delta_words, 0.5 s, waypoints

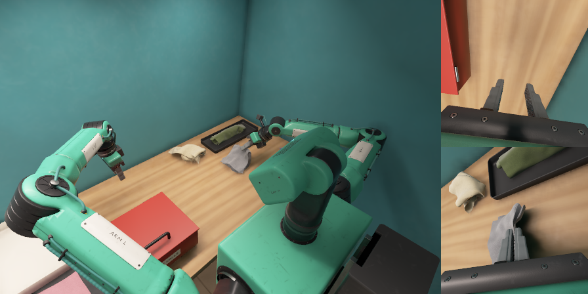R 142 771 1006, -63 75 19, 67 40 63, 3. L -362 688 715, 10 99 11, -69 -1 72, 37. Base. Camera 841, 2 61 79, 100 -3 0

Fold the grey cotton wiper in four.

R right 33 down 37 away 31 tipnear 5 tipleft 5 open 1 L right 0 B500500500
